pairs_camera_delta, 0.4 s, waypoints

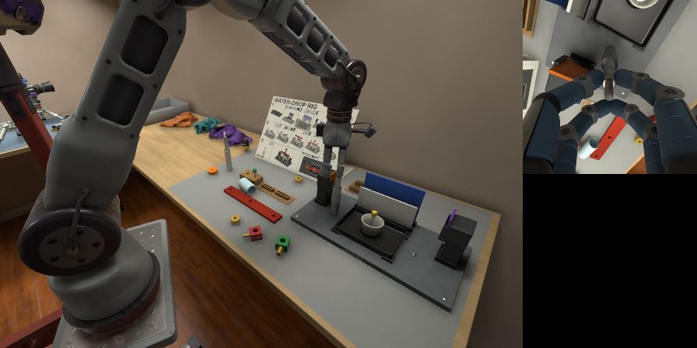R 205 -10 674, 7 85 52, -31 51 -80, 8, tips 19 -12 146, 18 12 147, -18 5 145, -18 -5 145. Base. Camera 1291, -6 -85 -52

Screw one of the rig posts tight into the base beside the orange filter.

position x=+4 y=-5 z=+7 rotation rx=+2.3 ry=+26.9 rz=+16.4 grip=+3 thumb thumb_x=+0 thumb_y=-1 thumb_z=+0 index index_x=+0 index_y=+2 index_z=+0 middle middle_x=+0 middle_y=+1 middle_z=+0 ring ring_x=+0 ring_y=-1 ring_z=+0 | base forward=+0 left=+0 turn_left=+0.0
